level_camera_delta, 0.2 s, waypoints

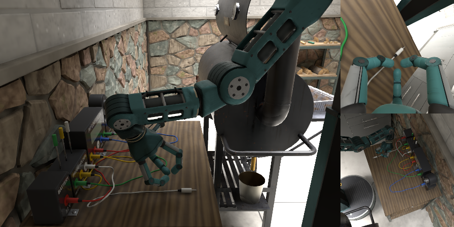R -5 423 603, 58 82 -4, 34 -29 -90, 17, tips 0 -17 137, 15 8 137, -15 8 136. Base. Camera 1354, -1 37 93, 100 2 0

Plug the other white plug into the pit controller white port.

R502502500500489499499t500500500i500500500m500500500 B500500500
